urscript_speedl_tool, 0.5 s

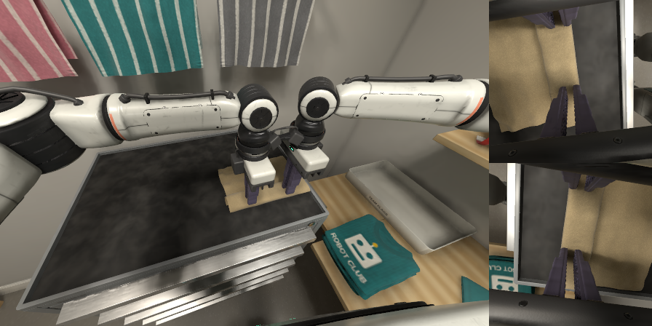R 127 383 284, 0 100 0, -28 0 96, 11. L 17 384 251, 0 100 0, 28 0 -96, 11. Base. Head -8 45. Camera 1374, 0 71 71, 100 0 0

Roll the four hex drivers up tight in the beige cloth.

speedl(in_tool([0.000, 0.052, 0.001, 0.00, 0.00, 0.00]), a=5) # right
rq_move(232) # right
speedl(in_tool([0.000, -0.053, 0.000, 0.00, 0.00, 0.00]), a=5) # left
rq_move(233) # left
set_base([0.000, 0.000, 0.000])
set_head([0.00, 0.00])
